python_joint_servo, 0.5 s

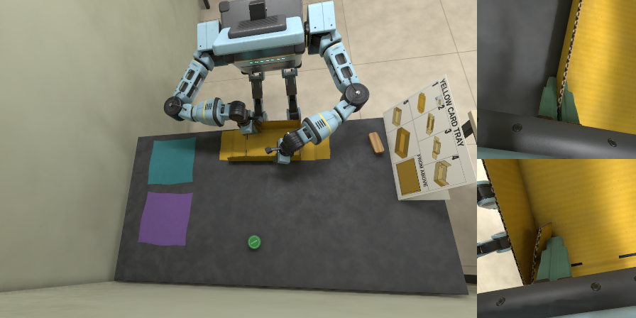R joints 107 38 -82 124 -99 83 -3, 408 -85 833, 1 22 -98, 100 -4 0, 0. L joints 110 23 -85 84 -87 69 -35, 558 14 822, -2 -42 -91, -100 5 -1, 2. Torso joints 344. Base. Camera 1021 102 2036, -36 -20 -91, -2 98 -21
right.servo_j([1.871, 0.662, -1.428, 2.159, -1.729, 1.447, -0.053])
right.gripper.move(0.000)
left.servo_j([1.922, 0.405, -1.475, 1.474, -1.513, 1.200, -0.606])
left.gripper.move(0.002)
torso.move(0.344)
base.move(0.000, 0.000, 0.000)

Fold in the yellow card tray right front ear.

right.servo_j([1.895, 0.745, -1.437, 2.107, -1.688, 1.443, -0.183])
left.servo_j([1.908, 0.403, -1.482, 1.465, -1.522, 1.186, -0.610])
left.gripper.move(0.000)
